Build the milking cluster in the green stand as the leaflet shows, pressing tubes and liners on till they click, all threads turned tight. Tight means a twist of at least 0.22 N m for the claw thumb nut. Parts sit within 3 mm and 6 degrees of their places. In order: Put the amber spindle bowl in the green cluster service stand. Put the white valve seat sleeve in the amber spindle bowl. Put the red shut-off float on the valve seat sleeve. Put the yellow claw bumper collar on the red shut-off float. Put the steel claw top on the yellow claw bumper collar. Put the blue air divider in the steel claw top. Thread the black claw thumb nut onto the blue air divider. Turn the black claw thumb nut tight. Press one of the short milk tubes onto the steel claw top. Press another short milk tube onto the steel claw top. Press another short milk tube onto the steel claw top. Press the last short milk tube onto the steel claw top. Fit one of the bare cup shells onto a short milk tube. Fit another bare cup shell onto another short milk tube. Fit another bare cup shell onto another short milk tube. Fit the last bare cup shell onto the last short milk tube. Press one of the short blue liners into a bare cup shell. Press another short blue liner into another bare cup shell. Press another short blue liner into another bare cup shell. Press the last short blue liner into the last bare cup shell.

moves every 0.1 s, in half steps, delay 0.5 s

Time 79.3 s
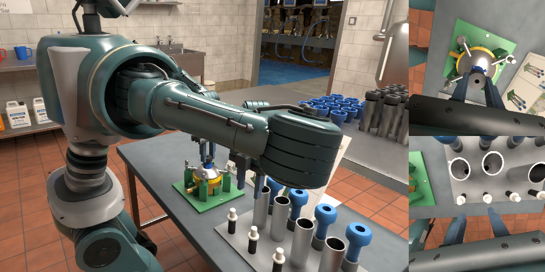C524 R529610400500600499570499428044e529540327 L503622468500600500587500550030e461551528

L500502503501612501500e506482497
L500502503500612500500
L500502503500614500500
L500502503501614499500
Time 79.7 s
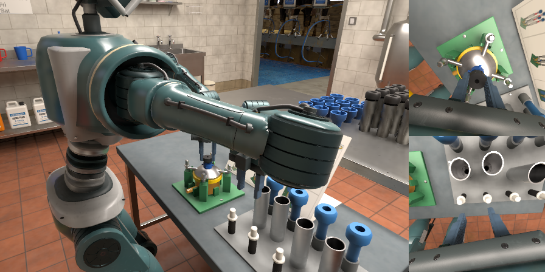C524 R529610400500600499570499428044e529540327 L503622468500600500595500470030e462548528

L500502503503614500500e506482497
L501502501501612501500
L501502501500610500500
L501502501500590500500
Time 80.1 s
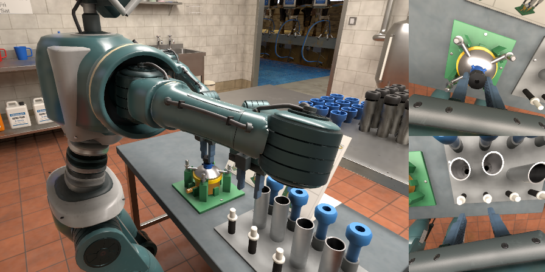C524 R529610400500600499570499428044e529540327 L503622468500600500552500415030e463545527

L501502501500566500500
L501502501500536500500
hold
hold
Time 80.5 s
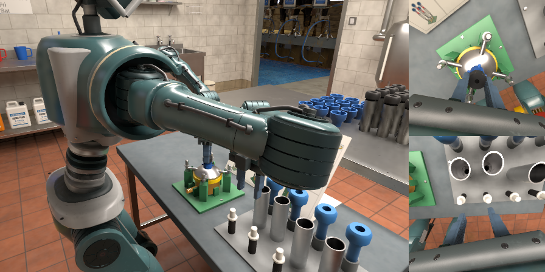C524 R529610400500600499570499428044e529541327 L503622468500600500463500407030e464542527

L500500500501500499516
hold
L500498500500500500500
L500498500500492500500
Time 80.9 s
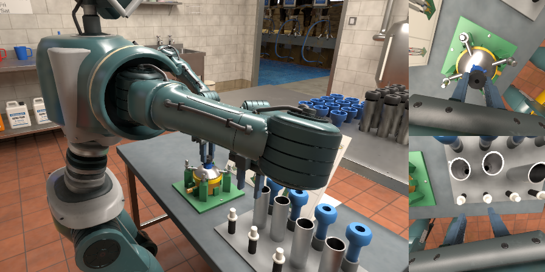C524 R529610400500600499570499428044e529541327 L503622468500600500430500429030e464542527

L501500501500454500500e500498500
L500500500500414500500
L500500500500392500500
L500500500500388500500
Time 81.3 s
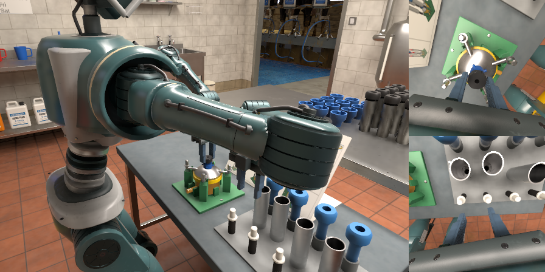C524 R529610400500600499570499428044e529541327 L503622468500600501429501429041e464542527

L501500499500388500500e497506503
L500500500500388500500
L500500500500388500500
L500500500500388500500
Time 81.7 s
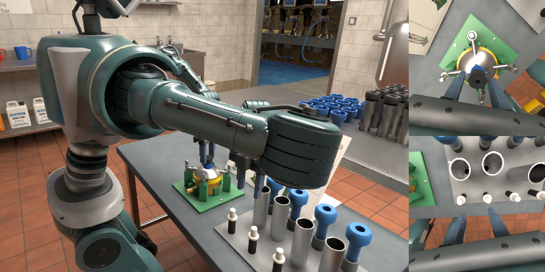C524 R529610400500600499570499428044e529541327 L503622468500600501464501407046e463543527

L501500499500388500500
L500500500500388500500e499512499
L500500500500388500500
L500500500500388500500
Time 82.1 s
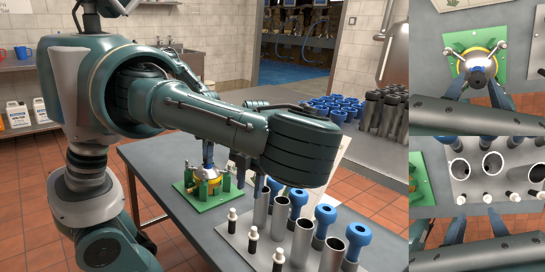C524 R529610400500600499570499428044e529540327 L503622469500600501543501410046e463545527

L500502500500388500500
L500500500500388500500e497512500
L499500501500388500500
L500498500500388500500
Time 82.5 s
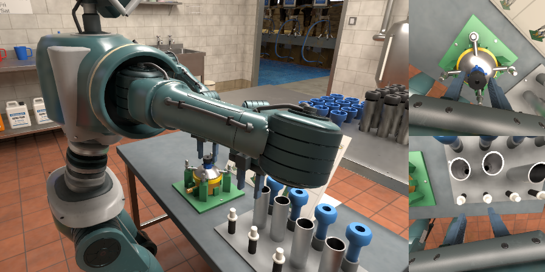C524 R529610400500600499570499428044e529540327 L503622468500600500592500460046e462547527

L500500500500388500500
L500502500500388500500e496518498
L500500500500388500500
L500500500500388500500
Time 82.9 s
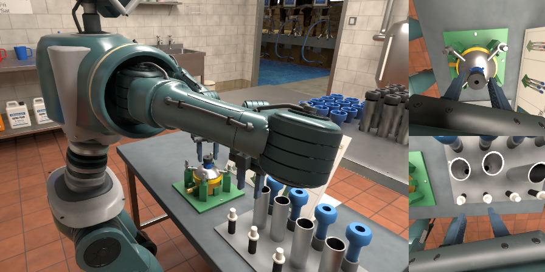C524 R529610400500600499570499428044e529540327 L503622468500600500588500548046e461551528

L500500500500388500500e496516498
L500500500500388500500
L500500500500388500500
L500500500500388500500
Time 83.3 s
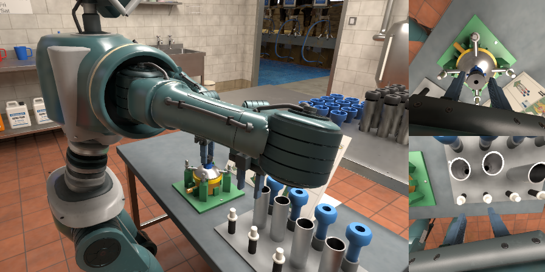C524 R529610400500600499570499428044e529540327 L503622469500600501525499597046e460555528

L500500500500388500500e494520497
L500500500500392500500
L500500500500410500500
L500502500500434500460
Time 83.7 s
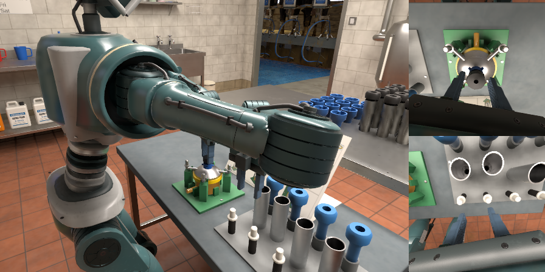C524 R529610400500600499570499428044e529540327 L503621469500600501447499585046e458559527

L500502500500464500460
L500502500500488500460
hold
hold
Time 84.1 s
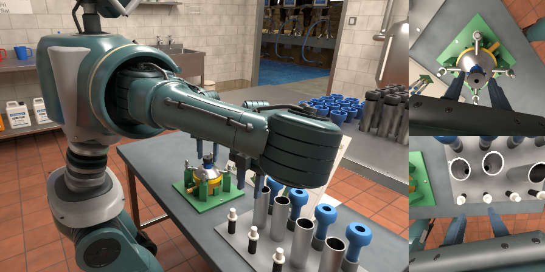C524 R529610400500600499570499428044e529540327 L503622468500600501402499522046e457564527

hold
L500500500500508500500
L500500500500546500500e506484503
L499502499500588500500
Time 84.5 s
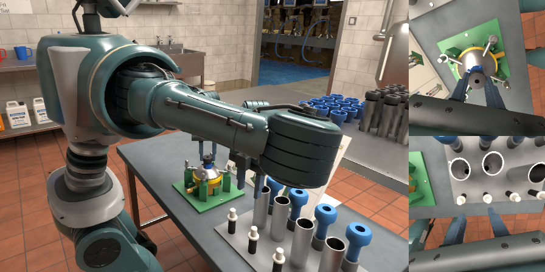C524 R529610400500600499570499428044e529540327 L503622469500600501400500499031e457565526

L499502499500608500500
L499502499500612500500e507476504
L499502499500612500500
L497502500500612500500
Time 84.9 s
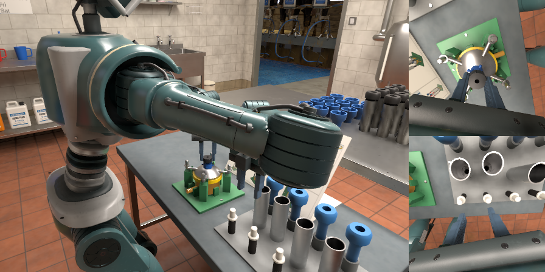C524 R529610400500600499570499428044e529540327 L503622469500600501400499505030e457565526

L499502501500612500500
L499502501500612500500e507476502
L499502501500612500500
L499502501501612501500
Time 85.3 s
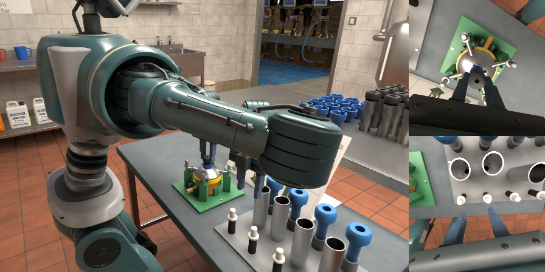C524 R529610400500600499570499428044e529540327 L503622468500600501440499580030e459559527

L499502501501612501500
L497502503501612501500
L497502503501612501500e506478500
L497502503501612501500
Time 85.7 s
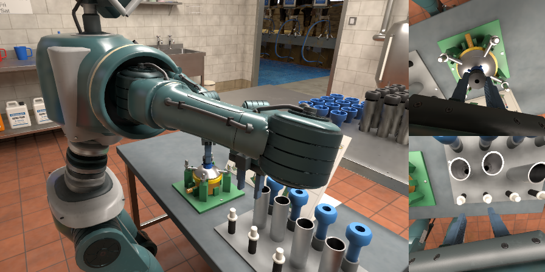C524 R529610400500600499570499428044e529540327 L503622468500600500516499599030e460555528

L498502504501612501500
L498502504501612501500
L498502504501612501500e507484496
L498502504501612501500
